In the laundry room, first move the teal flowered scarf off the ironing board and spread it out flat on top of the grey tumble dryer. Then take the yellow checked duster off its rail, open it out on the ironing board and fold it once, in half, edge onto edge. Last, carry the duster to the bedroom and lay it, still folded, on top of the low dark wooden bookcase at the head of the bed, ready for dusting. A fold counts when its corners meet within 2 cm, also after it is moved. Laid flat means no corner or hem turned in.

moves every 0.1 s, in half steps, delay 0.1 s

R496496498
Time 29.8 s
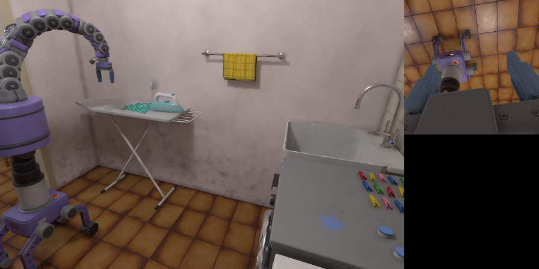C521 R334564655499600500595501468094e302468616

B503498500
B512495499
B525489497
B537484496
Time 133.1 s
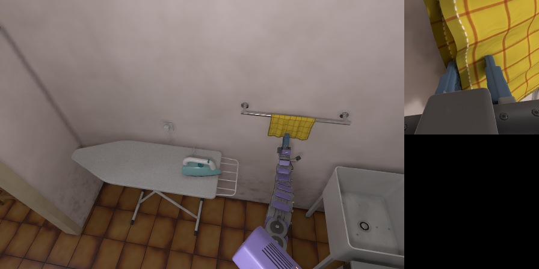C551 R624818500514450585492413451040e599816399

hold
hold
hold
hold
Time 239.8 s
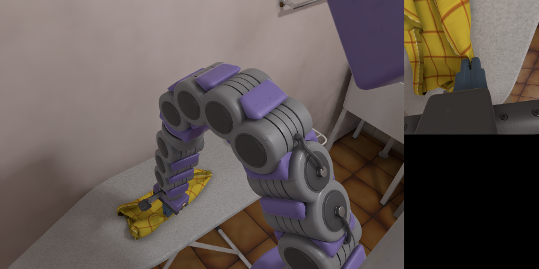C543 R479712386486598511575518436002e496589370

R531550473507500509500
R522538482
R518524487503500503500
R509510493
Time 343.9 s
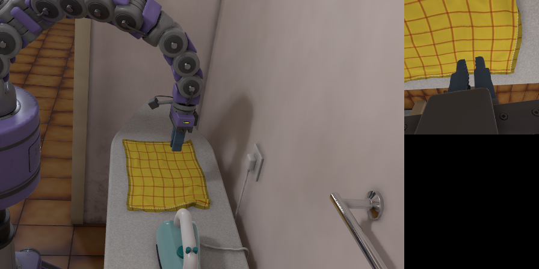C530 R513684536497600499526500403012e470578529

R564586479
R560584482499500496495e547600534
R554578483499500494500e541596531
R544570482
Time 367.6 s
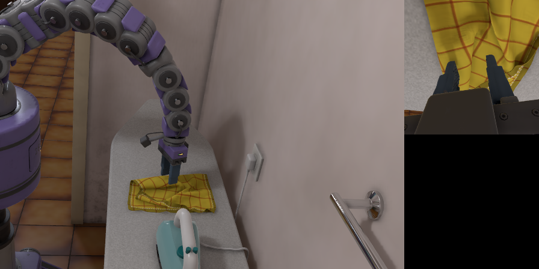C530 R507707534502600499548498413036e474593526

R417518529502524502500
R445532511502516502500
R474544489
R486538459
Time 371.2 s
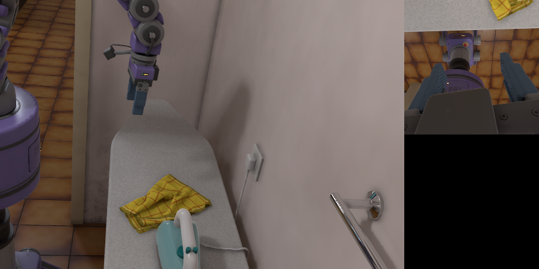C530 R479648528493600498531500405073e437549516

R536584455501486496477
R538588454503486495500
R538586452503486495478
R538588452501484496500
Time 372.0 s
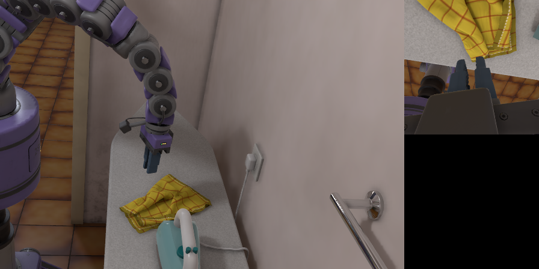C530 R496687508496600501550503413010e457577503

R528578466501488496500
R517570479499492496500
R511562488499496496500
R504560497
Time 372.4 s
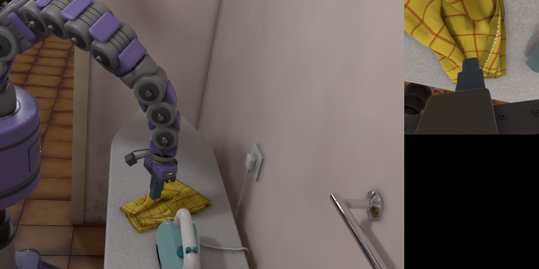C530 R501704501497600502556504417000e465592500

R498556502
R497548505
R498530502
R498514502
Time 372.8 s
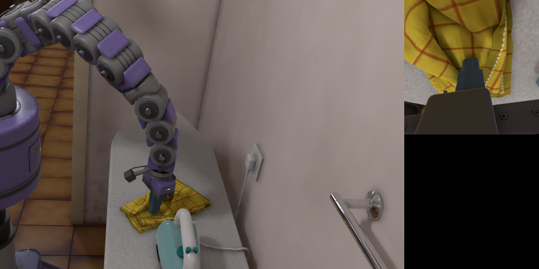C530 R502715501498600503557503418000e469602501

hold
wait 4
R496496503
hold
hold
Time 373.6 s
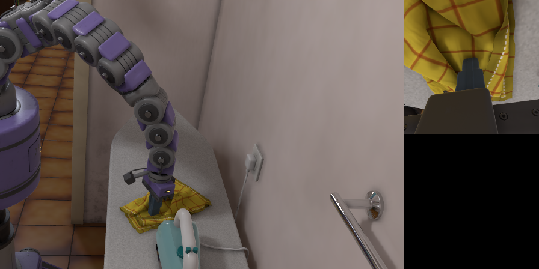C530 R502717501498600502556503417000e469603501

hold
R498498502
hold
R498500502
hold
R495500505500500500513
R491500509
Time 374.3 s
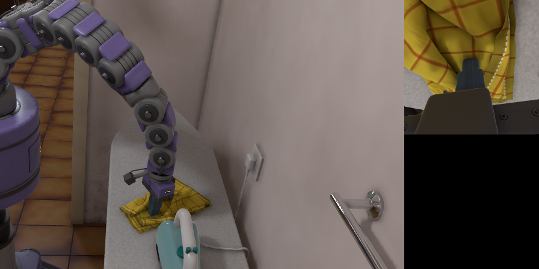C530 R502717502498600502556503418000e469604501

R490502514500500500527
R490500514
R491500511500500498524
R491500511
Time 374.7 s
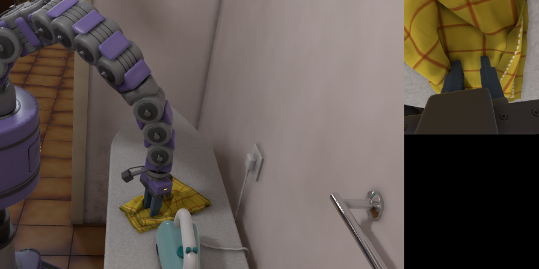C530 R499717505498600503556503418030e469603502

R493500511500500500519
R491500511
R492498513500500500519
R490498514
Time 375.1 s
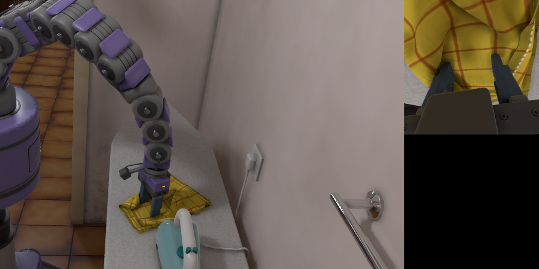C530 R498717507498600502556503417057e469602502

R490500514500500500519
R491498511
R491498511502500500519
R492498513
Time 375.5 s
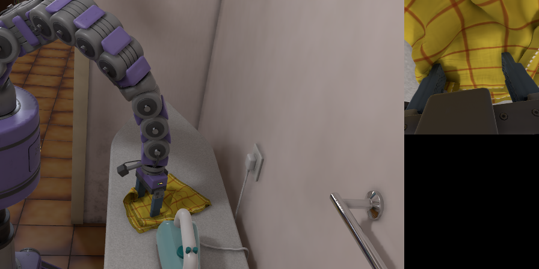C530 R496717510498600502556502417084e469601504

R491498511500500500500
hold
hold
hold
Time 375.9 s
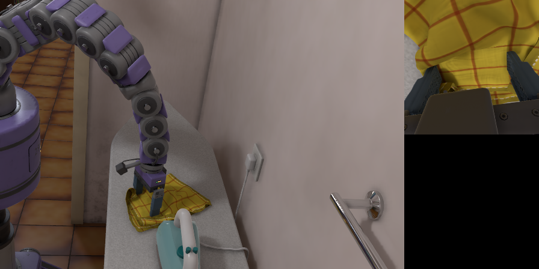C530 R495717511498600502556502417094e469600505

R496486503
R496470503
R493446505
R487424508
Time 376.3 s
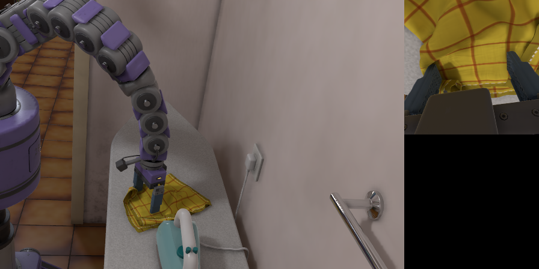C530 R495713512498600502556502417094e468598504

R479408509500506500500
R469400512498510502500
R464400515499512504500
R460400516499512504500
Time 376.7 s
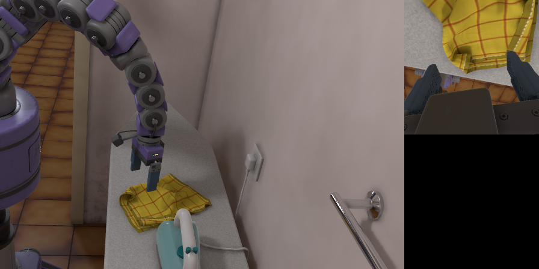C530 R490694514498600501552502415094e460582505

R459398514499512504500
R460400516499514504500
R460400516499514504500
R460400516499512504500
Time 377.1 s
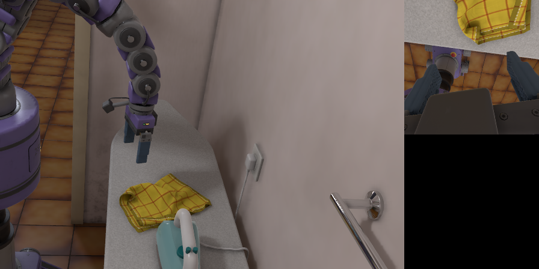C530 R482673517496600500544502410094e448566507

R458400516499512504500
R460400518499512504500e440444506
R458402516499512506500
R460402516499512504500
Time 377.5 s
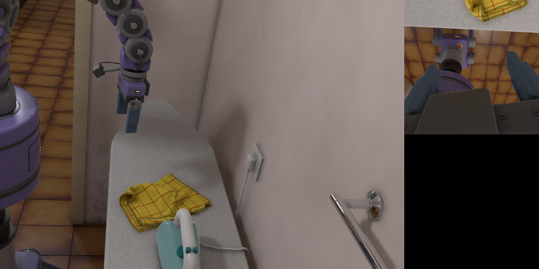C530 R474652520495600499536501407094e434552509

R462408515499512504500
R465418513499512504500
R475440509
R485460506500504502500
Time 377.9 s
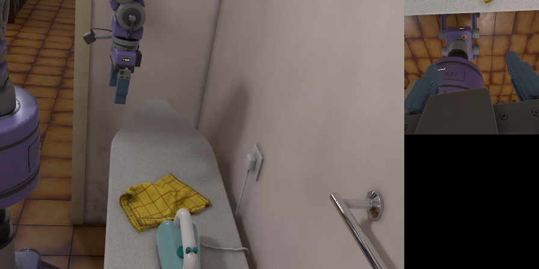C530 R466634522492600498528500404094e422542511

R492480503
R496494501
hold
hold
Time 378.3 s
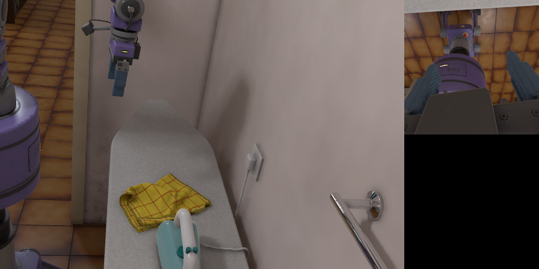C530 R465631523492600499527501404094e420539512

hold
hold
hold
R498498498
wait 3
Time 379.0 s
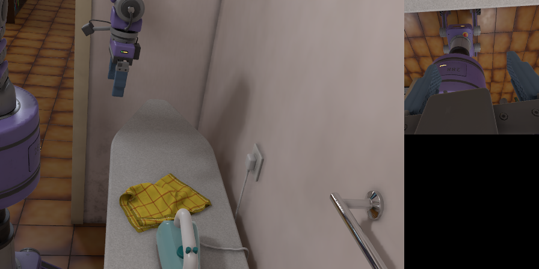C530 R465631523491600499527501404094e420539511

R502508498500498500496
R507522495500496500485
R519544489500492498500
R526562484502486498484
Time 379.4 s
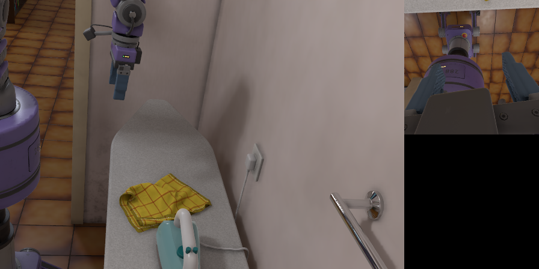C530 R467634522491600498529501404079e422541511

R534576479501484496500
R537586477501482496482
R539590478501480496500
R537590479501480496482
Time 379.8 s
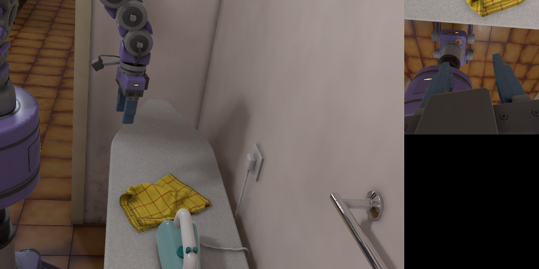C530 R474652518493600499541502409053e432550508

R539590477503482494500
R539588477503482495481
R539588477501480496500
R539590478501480494481
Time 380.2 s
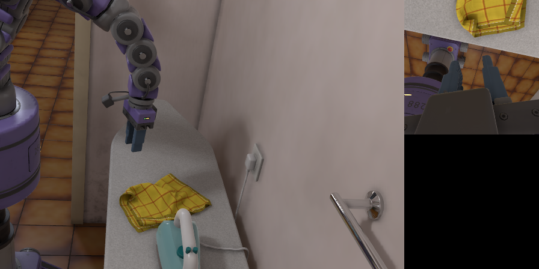C530 R482672513494600500553503415026e445563504

R539588478501480494500e548576481
R537588479501482496484
R536584481501482494500
R528580484499484494500
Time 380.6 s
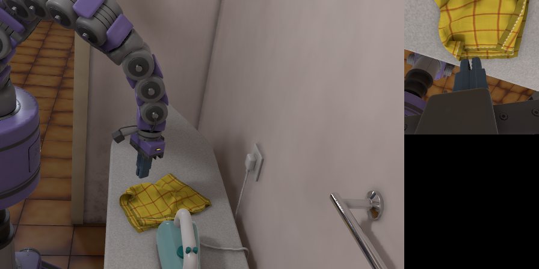C530 R491692509496600502565503424000e456579500

R519568489499490496500
R511560494
R504556499
R498556500
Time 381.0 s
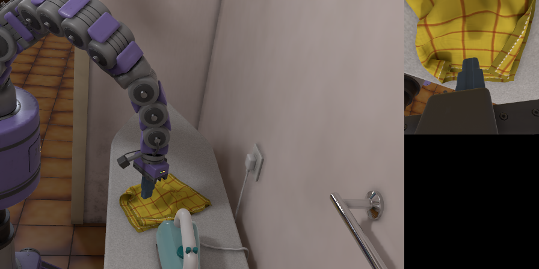C530 R495707506498600502569503428000e463592500

R500542500
R500528500
R496512501
hold
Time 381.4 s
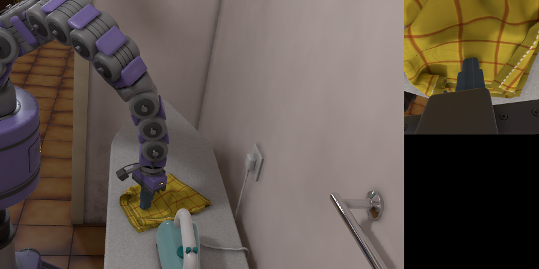C530 R495716506498600501569502428000e466600501

hold
R498498502
hold
hold
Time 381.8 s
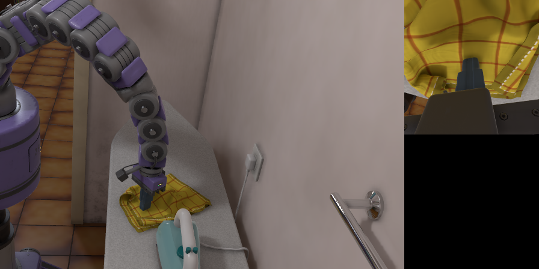C530 R495716506498600501569502428000e467600501

hold
R498496502
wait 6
R498500502
hold
hold
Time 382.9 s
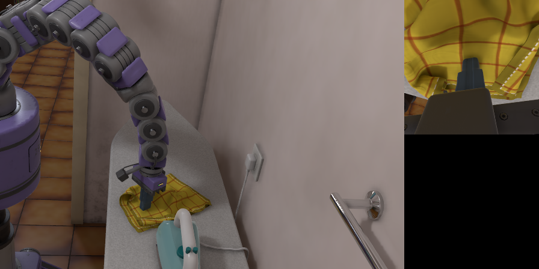C530 R495717507498600501569502428000e467600501

R494498499
R487498496
R483498494
R481498495
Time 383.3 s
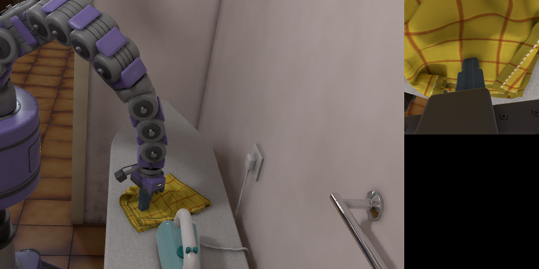C530 R493717506499600501569502428000e466600500

R481500493
R483500492
R487498494
hold
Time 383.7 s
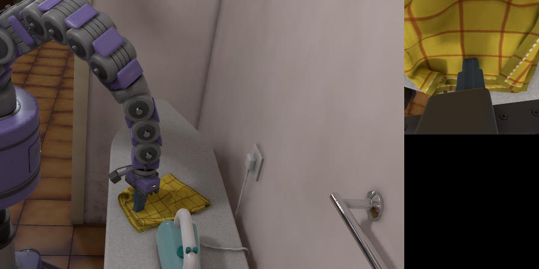C530 R490717504499600501569502428000e465600498

hold
R496498503
hold
hold
hold
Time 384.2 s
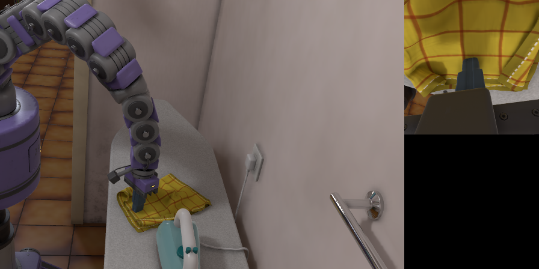C530 R490717504499600501569502428000e464600497

R494500503500500500513
R491500507
R487500512500500500524
R486500514
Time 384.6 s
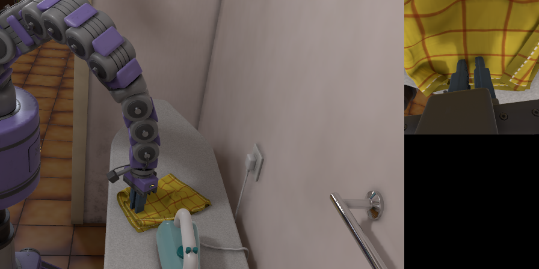C530 R489717505499600501569502428016e464599498

R487500512500500500520
R487500512
R487500512500500500519
R489500512
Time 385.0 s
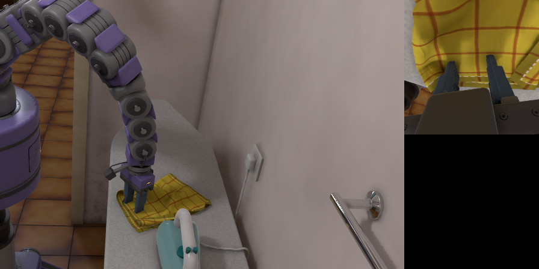C530 R486717508498600501569502428049e465598500

R489500512500500500518
R487500512
R488500514502500500519
R488500514
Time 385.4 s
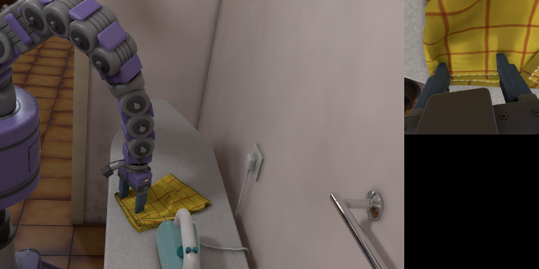C530 R484717510499600501569501428071e465598501

R488500514500500500519
R487500512
R491498509
R495498505
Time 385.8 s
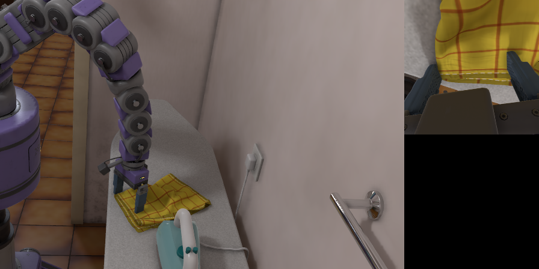C530 R481717512499600501569501428094e465597504

hold
hold
R498486502
R498470502502500500497
R504446497502502500496
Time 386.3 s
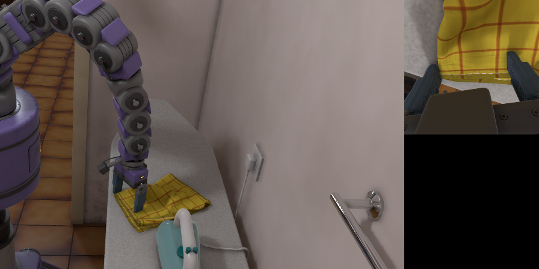C530 R481716512499600501569502428094e465596504

R509432491500504500479
R512446486498516500500
R520466483498528500466
R524480481498536500500
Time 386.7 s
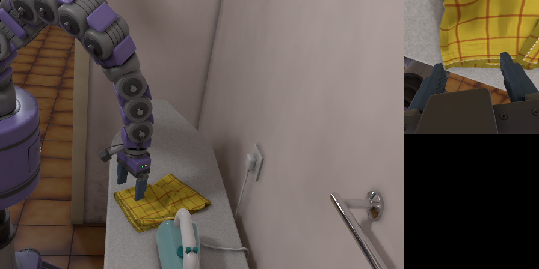C530 R484704510499600501563501422068e459587501

R523486479498536498461
R523488479498536498500
R525488476498536498461
R523494479498534498500
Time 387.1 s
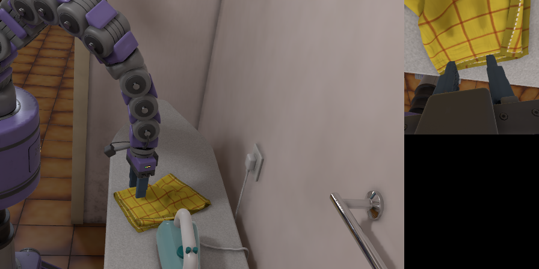C530 R488702506499600500543500410036e460586500

R516502484498532498473
R513520488498522498500
R511536488
R505550493500502500500
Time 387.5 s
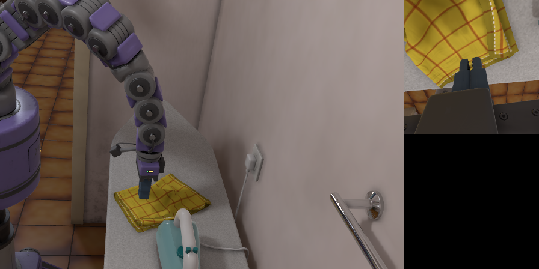C530 R493704502500600499522499402000e463588500

R502552500
R500542502
R498530502
R496514501
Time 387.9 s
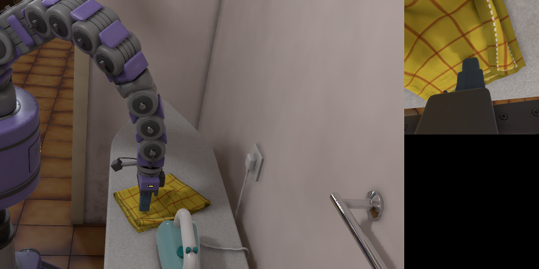C530 R494715501500600499521499402000e468598500

hold
hold
hold
hold
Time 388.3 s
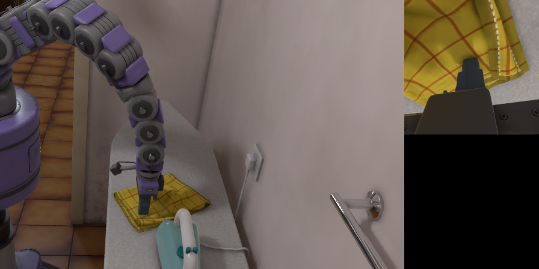C530 R494717501500600499521499402000e468599500

R498498500
hold
R498500502
R500500502500500500511
R499498496
R499496490500500500523
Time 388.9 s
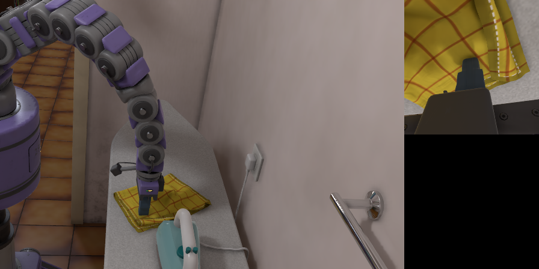C530 R494717501500600499521499402003e468599500

R498498488
R501498490500500500518
R501498490
R499498490500500500514
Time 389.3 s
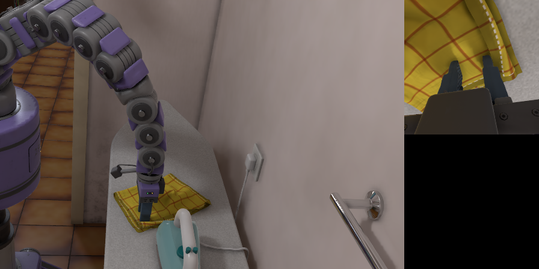C530 R495717498500600499521499402034e468600498

R500498488
R500498488498500498514
R501498490
R501498490500500500515
